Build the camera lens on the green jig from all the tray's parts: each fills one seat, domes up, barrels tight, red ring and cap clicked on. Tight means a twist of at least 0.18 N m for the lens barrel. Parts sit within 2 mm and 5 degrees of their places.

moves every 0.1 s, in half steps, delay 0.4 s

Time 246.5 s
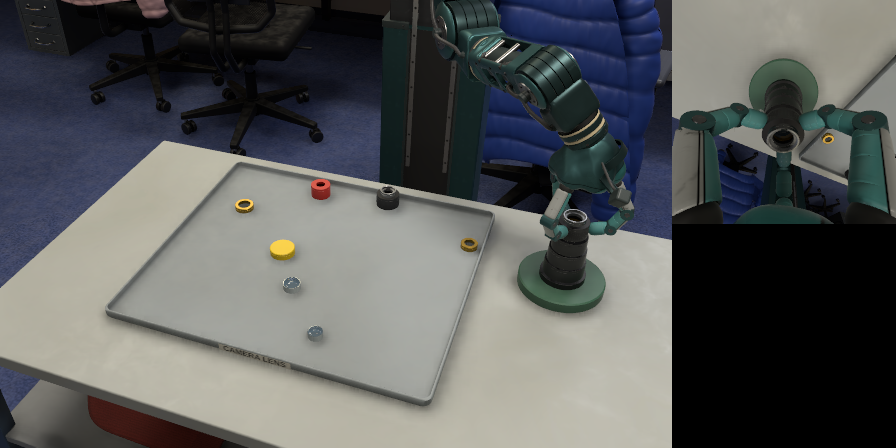C537 R583658458500600501410499544039t500471637i523513636m476514636e550609527

R501500496498378499500t500496501i502501500m496502502
R502498494498374499500t500497502m498501502
R501500496500376500500t500499501m500500499
R500498497500378500500t500507498m504498498
R501498498501382498500
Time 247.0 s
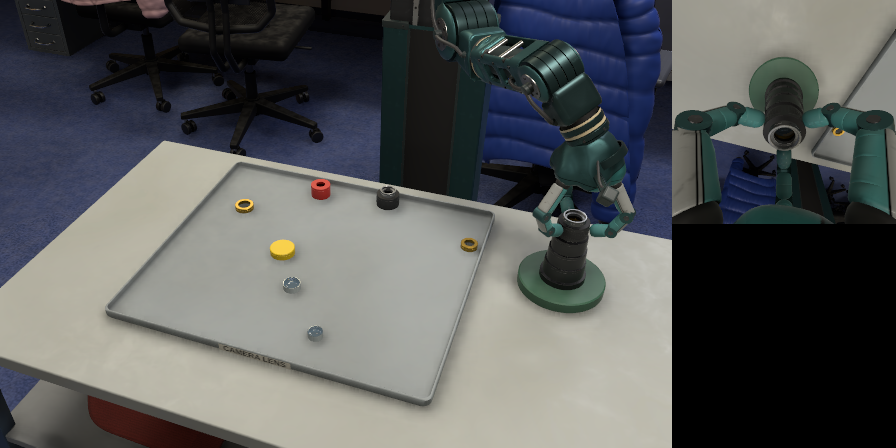C537 R583658459499600500409499541047t500467637i527516637m473516637e550611530

R502498501501428498500t500505498m504498500
R500498500501516498500m501500500
R498502499500588500500t500501500
R499500502500618500500t500506498i496498498m505497497
R500500503500624500500t500510497i491495496m509495495
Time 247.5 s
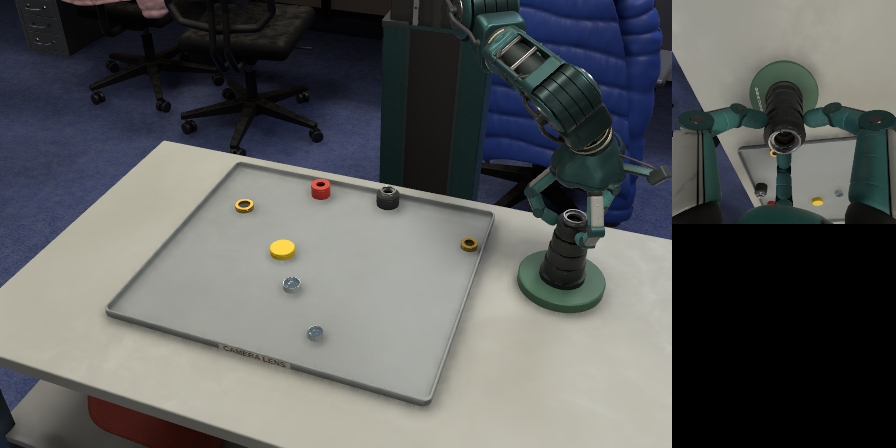C537 R583658458500600500420500440045t500471637i528516637m473515637e552595513

R499500502500626500500t500512494i487492493m514492492
R499500502500626500500t500507497i493496497m507496497
R498500503499624502500t500500499i499500500m500500501
R498500503499606502500t500498500i502501500m498501500
R499500502497560500500t500497500i503502502m497502500
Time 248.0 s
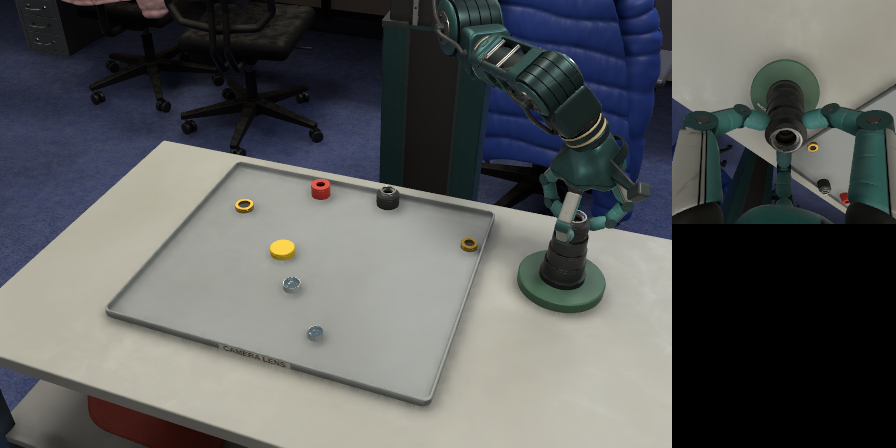C537 R583658458500600500401500517039t500474636i526515636m476514636e550606523

R500500503t500497500i503502503m497502500
R499500502t500497500i503502504m497502502
R500500500502500501500i501501502
Rt500498501i499500500
R500500500t500498502i499499499
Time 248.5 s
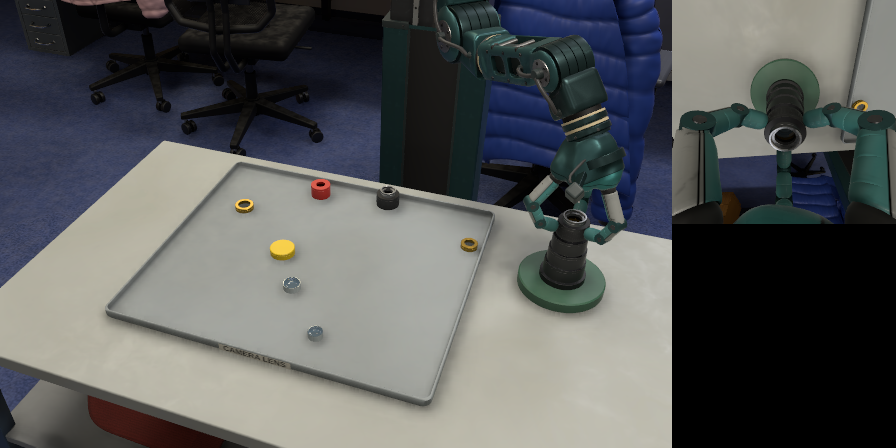C537 R583658458501600500446501584045t500471637i528516637m474515636e552614534

R499500502500480500500
R499500502500436500500t500499501
R498500499500396500500
R498500496500378500500
R499500494501374498500
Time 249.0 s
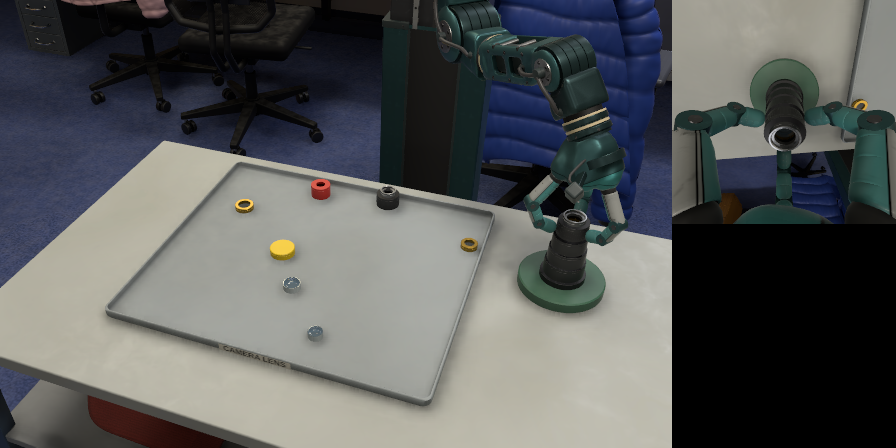C537 R583658459500600500445500584050t500467638i530517639m471517638e552614534

R500500497501374498500
R501498498501378498500t500504498i496498498m504498499
R503498500501382498500t500505498
R503498500501406498500t500504498i496498498
R502498501501488498500m498501500
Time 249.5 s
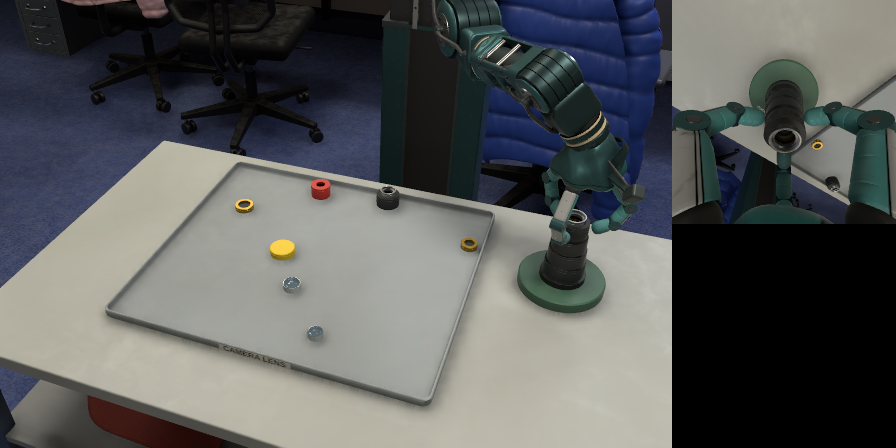C537 R583658458499600500400499503050t500467639i529517639m471517638e550607525

R500498500500570500500i497499499
R499500502500614500500
R498500503500622500500t500504499i497498498m502499499
R498500503500624500500t500508497i492496496m508496497
R499502504500626500500t500509496i490494494m510494495
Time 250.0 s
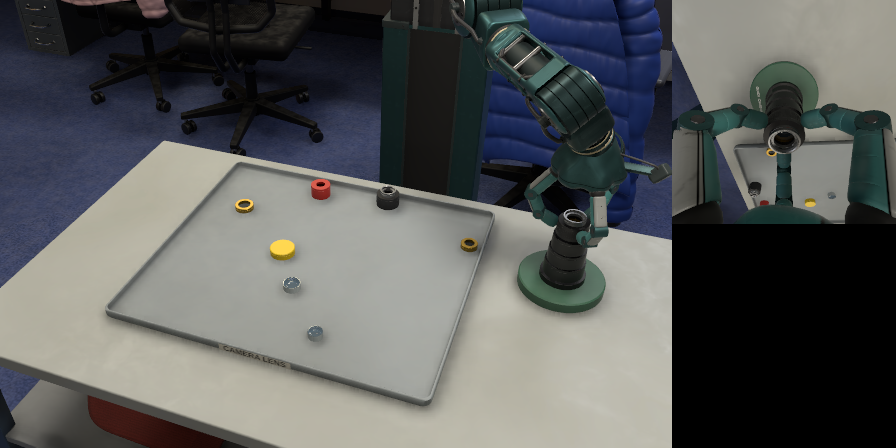C537 R583658458500600500419500441043t500471636i526515637m473516638e553594512

R499502504499626502500t500505498i493496497m506497498
R499500504497610500500t500498500i500500501m500500501
R501500506497526500500t500494502i504503502m497502502
R500500503499434502500t500493502i505503502m496502502
R500502500499386502500t500494502i504502501
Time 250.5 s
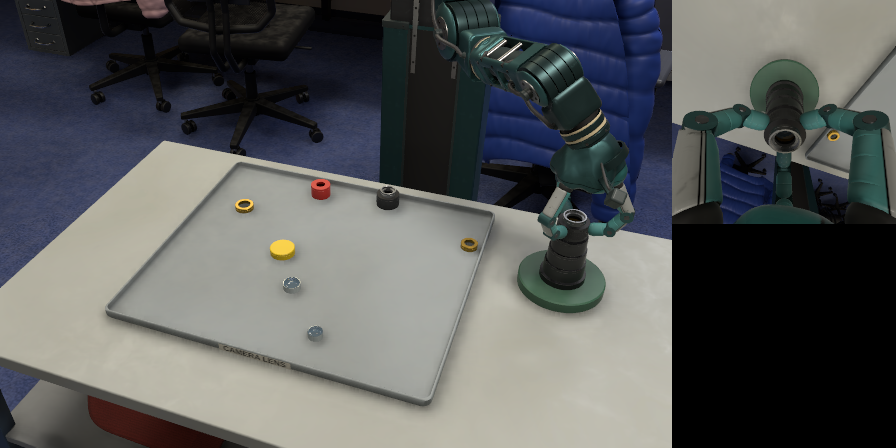C537 R583658458500600501409499542039t500473636i524514636m474515637e550610528

R499500494498376499500t500498501
R501500496501374498500
R501498496501376498500t500505498i497498498m502499498
R501498498501380498500t500506498i495497498m504498498
R500498500501390498500
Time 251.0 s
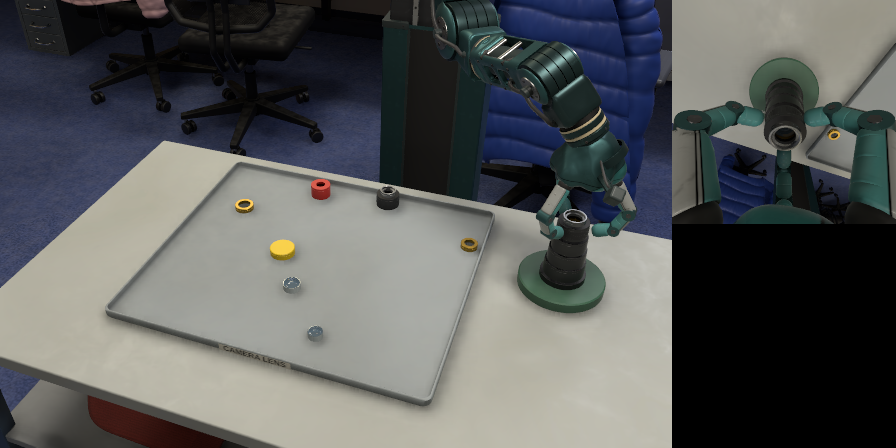C537 R583658459499600500405499532051t500465638i529517638m471517639e550611529

R502498501501460498500i496498499m503498499
R500498500500550500500m501499500
R499500502499606502500i500500499m501499499
R499498504500622500500t500503499i499500499m502499498
R499500504500624500500t500507497i494497497m507496496
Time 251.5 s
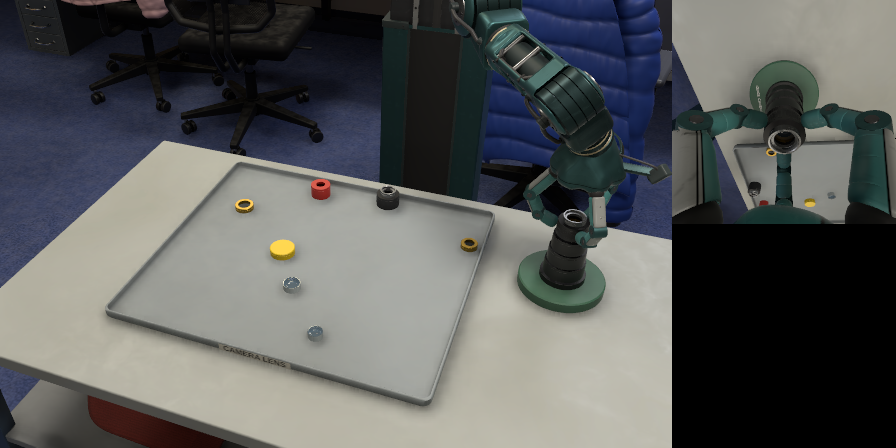C537 R583658458500600500423500436043t500471637i526515637m473515637e553593511

R500500503500626500500t500509496i490494495m509495495
R499502502499626502500t500503499i496497498m503498499
R500500503497622500500t500498500i501500500m498501501
R500500503497554500500t500497500i502501500m497502501
R500500503497458500500t500497500i502501500m497502501
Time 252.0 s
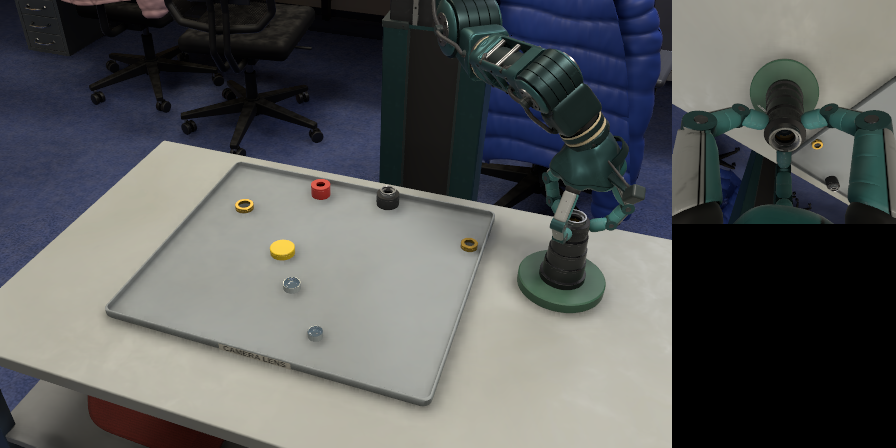C537 R583658458499600501403499525040t500473636i525515636m475514636e550607524

R497502500499396502500t500497500i502501501m496502502
R498500496500378500500t500497502i502501503m497502503
R501500496501374498500i502501503m498501502
R501498496501374498500t500499500i499499499m501499498
R501498498501378498500t500505499i496498498m504497498
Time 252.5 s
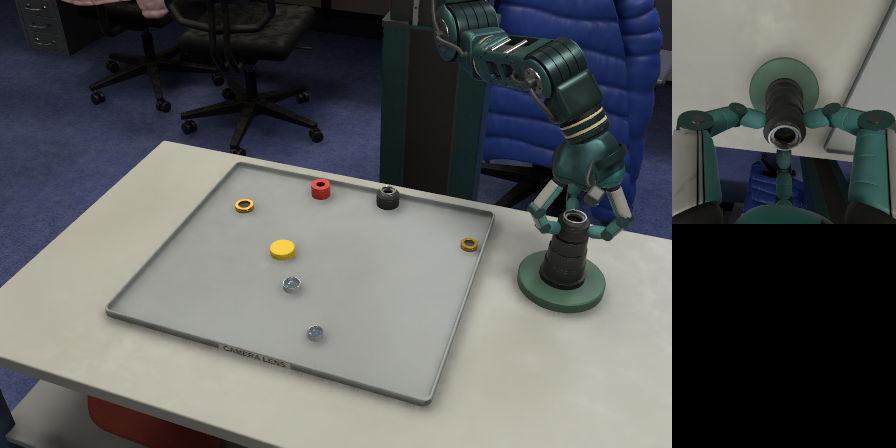C537 R583658459500600500419500558046t500469637i528516636m473516637e551613532

R501498498501384498500t500505498
R502498501501436498500i496498499m504498499
R500498500500524500500t500501499m501499499
R498500499499594502500
R499500502500620500500t500504500i498499499m503498499
